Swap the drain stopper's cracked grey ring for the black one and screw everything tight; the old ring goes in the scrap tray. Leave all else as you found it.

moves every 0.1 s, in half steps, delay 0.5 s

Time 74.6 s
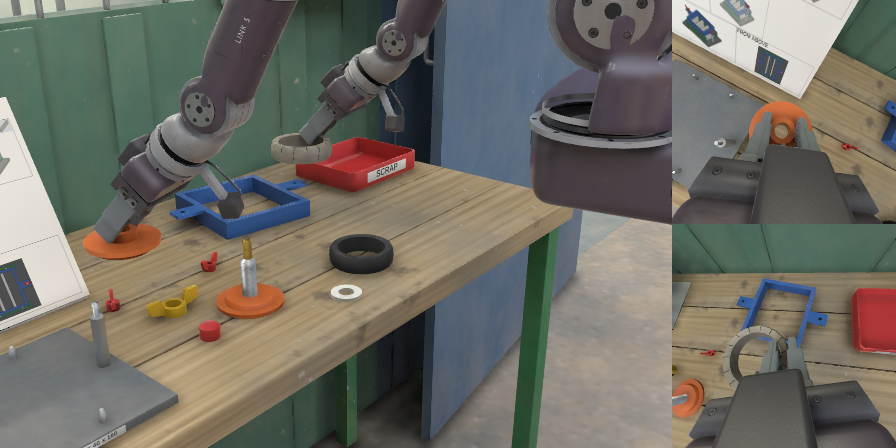C522 R490590567439571534549501587014e561492527 L431595472437573526539500592035e506496441

R539512596500520500500
R539524592502520499500
R538538590502518499500
R536548585501516502500
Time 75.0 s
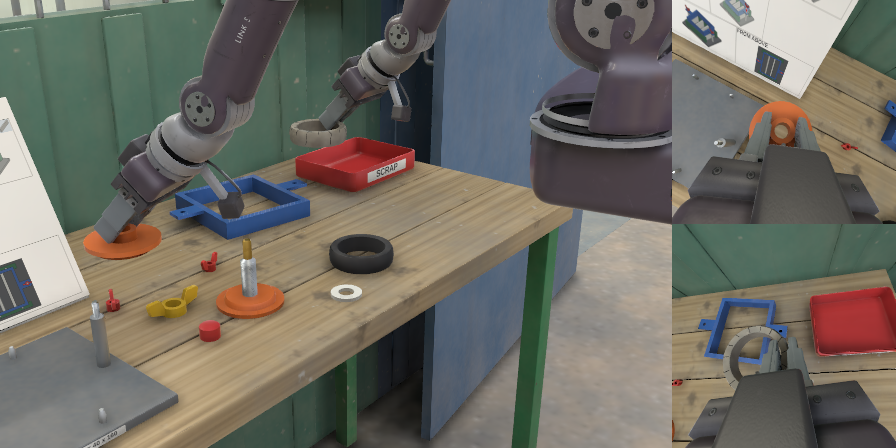C522 R498590590445571544563500577014e563495537 L431595472437573526539500592035e506496441

R534552579501516502500
R530546570502514499500
R525534553502510499500
R517520534501506502500
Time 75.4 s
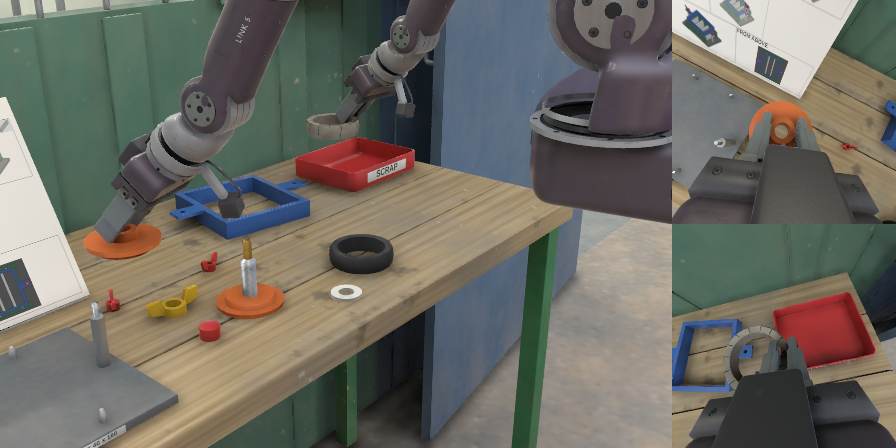C522 R506596610453571551573500568014e565503547 L431595472437573526539500592035e506496441

R511510515
hold
hold
hold
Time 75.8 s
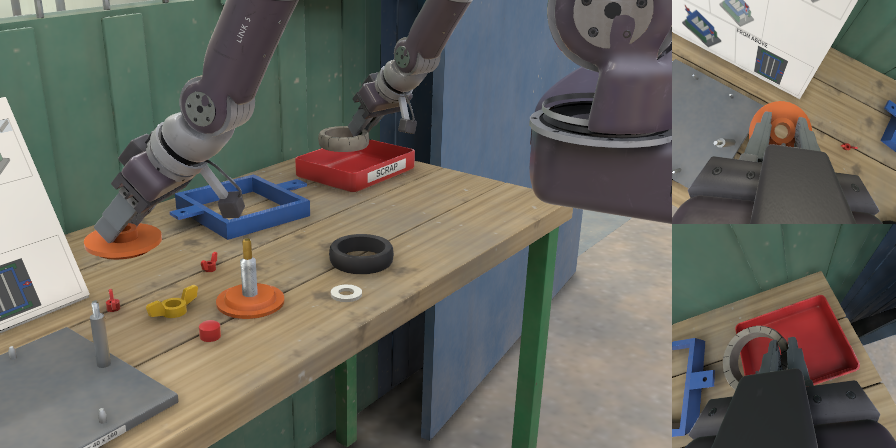C522 R511607626458571556580500560014e566516555 L431595472437573526539500592035e506496441

hold
hold
R500496496
hold
hold
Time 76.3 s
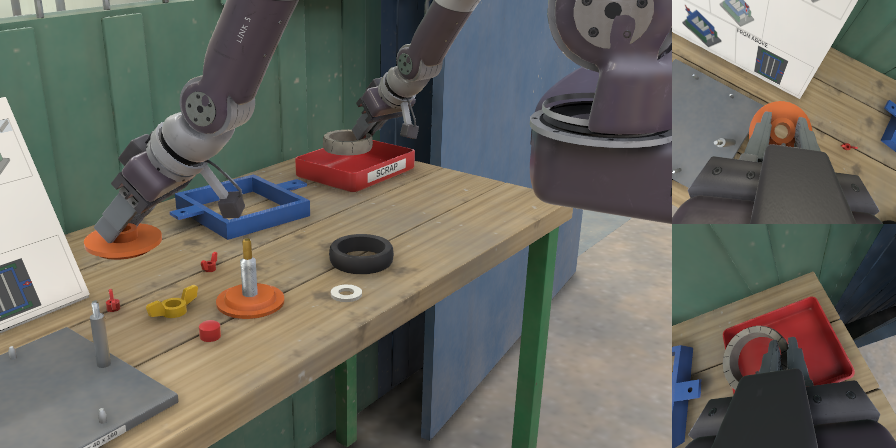C522 R513608628458571557580500560014e567518556 L431595472437573526539500592035e506496441

hold
R509496505500502500500
R517496510500504500500
R522496510500504500500
R519498509500504500500
R513498505
hold
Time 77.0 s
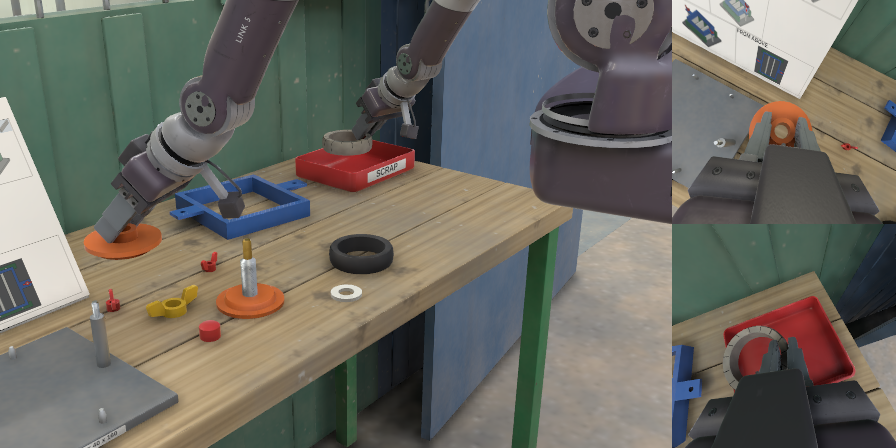C522 R512608628458571556580500560014e566518556 L431595472437573526539500592035e506496441

hold
hold
hold
hold
